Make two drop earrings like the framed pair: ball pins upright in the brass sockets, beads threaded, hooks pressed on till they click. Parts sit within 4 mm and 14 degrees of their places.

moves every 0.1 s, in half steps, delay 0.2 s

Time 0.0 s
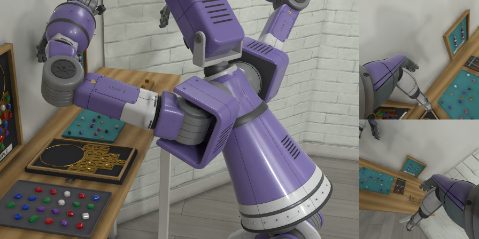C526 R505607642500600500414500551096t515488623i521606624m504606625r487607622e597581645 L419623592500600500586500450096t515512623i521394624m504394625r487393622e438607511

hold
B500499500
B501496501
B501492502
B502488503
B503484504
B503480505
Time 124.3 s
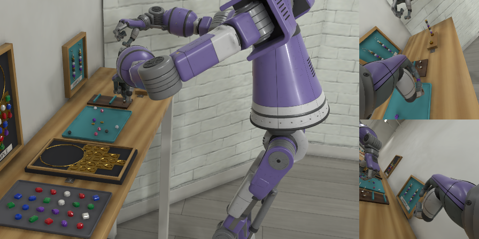C526 R450644708453574453447433448008t517531606i518564608m506543574r490540566e550625718 L465669634500600500543500410001t517466606i518443608m506456568r490459561e493614541

L514460571500462500500e474512575
L514460571500462500500
L515460570500462500500
L518462569500462500500
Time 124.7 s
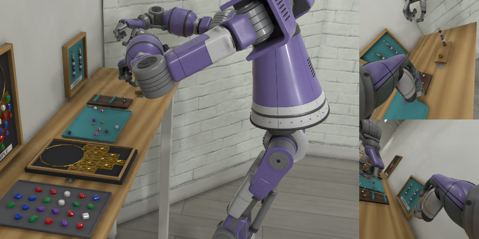C526 R450644708453574453447433448008t517531606i518564608m506543574r490540566e550625718 L467662647500600500564500423001t517466606i518443608m506456568r490459561e489617553

L516462571500464500500
L515462572500464500500
L517468574500464500500
L516484568499466502500e508492600
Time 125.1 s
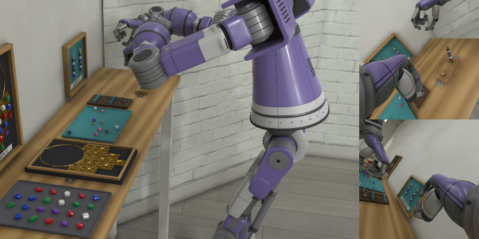C526 R450644708453574453447433448008t517531606i518564608m506543574r490540566e550625718 L471653664500600500584500446001t517466606i518443608m506456568r490459561e486618578

L514502556499474502500e511496577
L507518532502486501500e511506540
L503526513
L499516502500500500500
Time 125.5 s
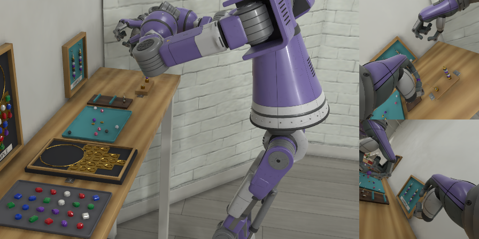C526 R450644708453574453447433448008t517531606i518564608m506543574r490540566e550625718 L474650677500600500594500465001t517466606i518443608m506456568r490459561e488618595

hold
hold
hold
hold
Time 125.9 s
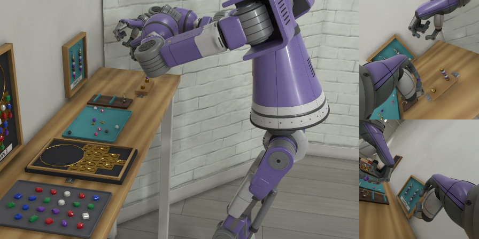C526 R450644708453574453447433448008t517531606i518564608m506543574r490540566e550625718 L474653678500600500594500466001t517466606i518443608m506456568r490459561e488619595

L502500494
L506500489
hold
hold
hold
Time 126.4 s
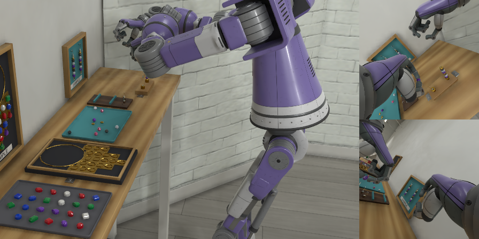C526 R450644708453574453447433448008t517531606i518564608m506543574r490540566e550625718 L475653676500600500594500466001t517466606i518443608m506456568r490459561e488619594

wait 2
L501506498
L502512501
L502516501
L500516503
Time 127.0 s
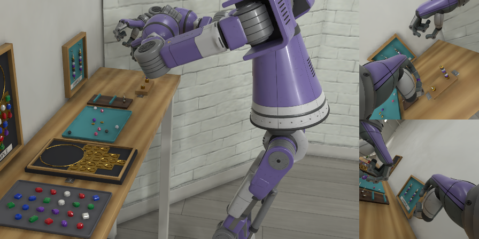C526 R450644708453574453447433448008t517531606i518564608m506543574r490540566e550625718 L475653676500600500594500466001t517466606i518443608m506456568r490459561e488619593

L499516504
L499518507
L501530506
L500542503
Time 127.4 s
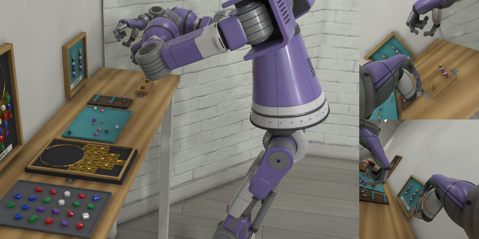C526 R450644708453574453447433448008t517531606i518564608m506543574r490540566e550625718 L475657677500600500594500466001t517466606i518443608m506456568r490459561e489621594

L500552500
L500552500
L500536500e505510497
hold
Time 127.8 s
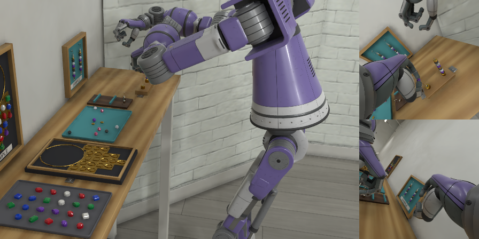C526 R450644708453574453447433448008t517531606i518564608m506543574r490540566e550625718 L475665678500600500594500466001t517466606i518443608m506456568r490459561e491624594

hold
hold
Lt500499500
Li500501500
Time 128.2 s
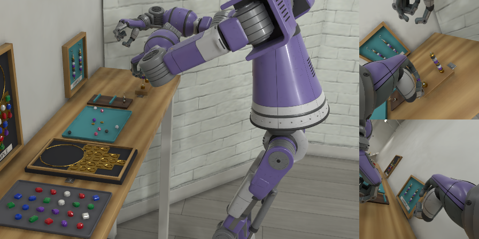C526 R450644708453574453447433448008t517531606i518564608m506543574r490540566e550625718 L475669678500600500594500466001t517466606i518443608m506456568r490459561e492626593

Lt500501500i500499500
Lt500501500i500498500
Lt500503501i500498500
Lt500503500i500497500
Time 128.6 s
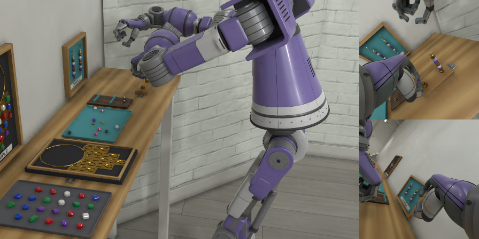C526 R450644708453574453447433448008t517531606i518564608m506543574r490540566e550625718 L475669678500600500594500466002t517466606i518442608m506456568r490459561e492626593

Li499496500m500500501r500500501
Lm500500503r500501503
L500496500m500500504r500501504
L500474500i500499500m500500502r500501504
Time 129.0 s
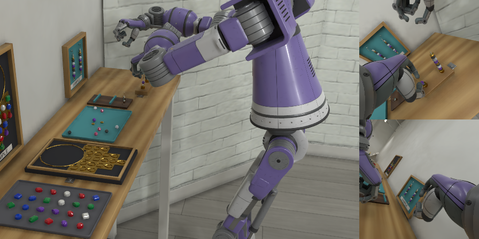C526 R450644708453574453447433448008t517531606i518564608m506543574r490540566e550625718 L475669678500600500594500466007t517469606i518438608m506457569r490459561e492626593

L500448500m500500502
L500424500m500500502
L500418497e482462506
L496434486500510500500
